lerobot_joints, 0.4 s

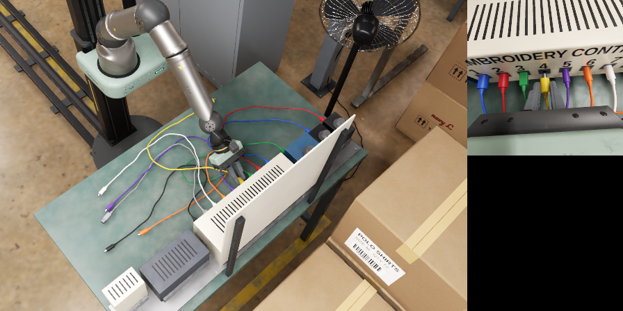R joints 0 39 0 99 -52 -1 51, 730 -5 957, 68 0 -74, 0 -100 0, 17. Torso joints 541. Camera 1180 -584 2336, -33 39 -86, 68 73 7
{"j1.pos": 0.4, "j2.pos": 39.1, "j3.pos": -0.2, "j4.pos": 98.6, "j5.pos": -51.7, "j6.pos": -0.5, "j7.pos": 51.4, "grip.pos": 15, "t1.pos": 541.4}

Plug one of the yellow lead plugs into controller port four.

{"j1.pos": 2.6, "j2.pos": 40.2, "j3.pos": 2.9, "j4.pos": 96.3, "j5.pos": -52.2, "j6.pos": 1.5, "j7.pos": 50.7, "grip.pos": 0, "t1.pos": 541.4}
